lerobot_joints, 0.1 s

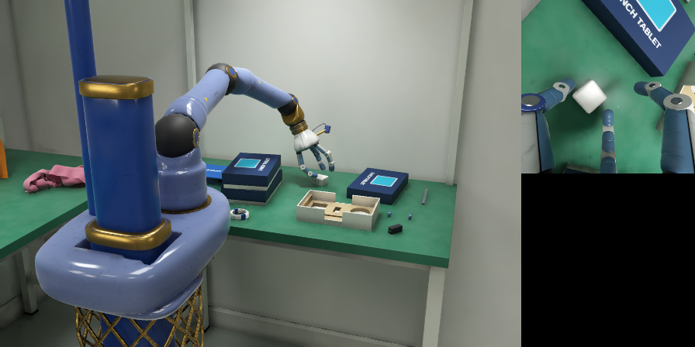R joints -8 70 -37 57 8 55 163, 663 -208 856, -2 -47 -88, -99 -11 8, 72, tips 0 -61 146, 44 25 146, -18 10 146. Torso joints 553. Base. Camera -1086 -644 1463, 89 33 -32, 35 -94 -1
{"j1.pos": -8.1, "j2.pos": 70.5, "j3.pos": -37.0, "j4.pos": 57.2, "j5.pos": 7.8, "j6.pos": 55.0, "j7.pos": 163.0, "grip.pos": 51, "thumb_x.pos": 0.0, "thumb_y.pos": -61.4, "thumb_z.pos": 146.2, "index_x.pos": 43.7, "index_y.pos": 25.1, "index_z.pos": 146.3, "middle_x.pos": -18.0, "middle_y.pos": 10.3, "middle_z.pos": 146.5, "t1.pos": 553.2, "forward.pos": 0.0, "left.pos": 0.0, "turn_left.pos": 0.0}

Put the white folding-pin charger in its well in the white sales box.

{"j1.pos": -7.5, "j2.pos": 72.3, "j3.pos": -36.7, "j4.pos": 56.2, "j5.pos": 8.1, "j6.pos": 54.1, "j7.pos": 163.4, "grip.pos": 51, "thumb_x.pos": 0.0, "thumb_y.pos": -61.4, "thumb_z.pos": 146.2, "index_x.pos": 43.8, "index_y.pos": 25.1, "index_z.pos": 146.3, "middle_x.pos": -18.1, "middle_y.pos": 10.3, "middle_z.pos": 146.4, "t1.pos": 553.2, "forward.pos": 0.1, "left.pos": 0.0, "turn_left.pos": 0.0}
